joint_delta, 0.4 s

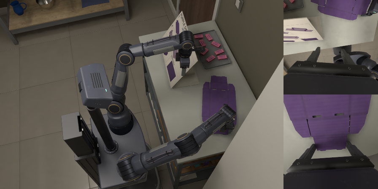R joints -10 60 12 53 -31 76 -43, 622 -78 20, 0 0 -100, 93 -36 0, 103. L joints -15 21 3 58 -21 107 -2, 468 214 319, -1 -1 -100, -26 -97 1, 70. Torso joints 445. Base. Camera 118 -613 1545, 6 51 -86, 97 -23 -6

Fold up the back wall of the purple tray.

R547412501642496443476482 L504494532591502435384478 B500500500
